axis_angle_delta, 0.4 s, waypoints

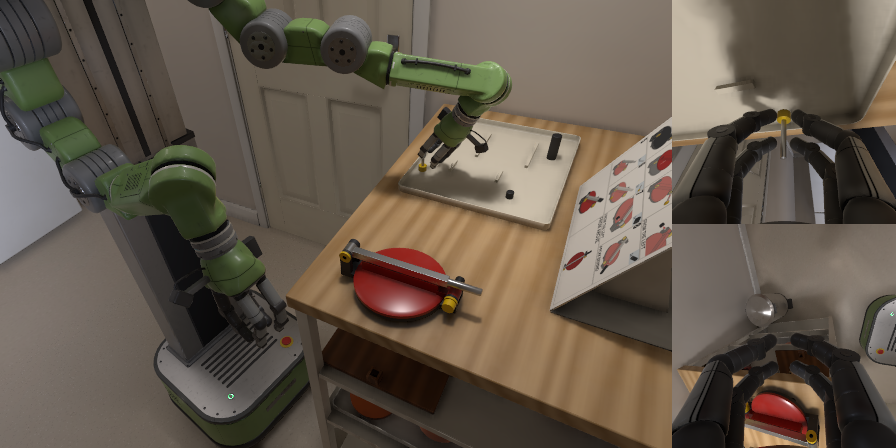R 559 -196 124, 34 0 -94, -94 0 -34, 14, tips 18 -15 147, 18 15 146, -18 14 147, -18 -15 147. L 474 465 55, -48 4 -87, -9 -100 0, 15, tips 19 15 147, 18 -16 147, -18 -16 147, -18 15 147. Base. Camera 941 -424 671, -52 56 -64, 77 63 -7

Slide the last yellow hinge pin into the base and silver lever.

right position: 0.0 0.0 0.0; gripper: 1.4; thumb: 0.0 0.0 0.0; index: 0.0 0.0 0.0; middle: 0.0 0.0 0.0; ring: 0.0 0.0 0.0
left position: -1.0 0.1 -2.7; rotation: 0.66 -0.75 0.06 0.1; thumb: 0.0 0.0 0.0; index: 0.0 0.1 0.0; middle: 0.0 0.1 0.0; ring: 0.0 0.0 0.0
base: 0.0 0.0 0.0
